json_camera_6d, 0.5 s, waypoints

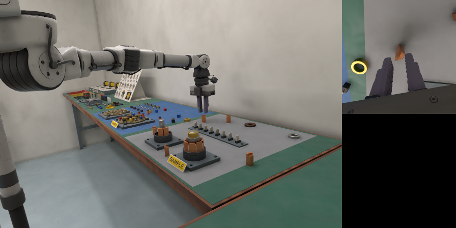R 153 -18 1097, 8 97 23, 77 8 -63, 20. Base. Camera 305, -8 -97 -23
{"arm": {"position": [0.153, -0.018, 1.097], "rotation": [0.634, -0.230, 0.738, 0.769, 0.084, -0.634], "gripper": 0.020}, "base": [0.000, 0.000, 0.000]}

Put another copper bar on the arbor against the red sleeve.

{"arm": {"position": [0.154, -0.019, 1.100], "rotation": [0.944, -0.153, 0.293, 0.319, 0.192, -0.928], "gripper": 0.020}, "base": [0.000, 0.000, 0.000]}
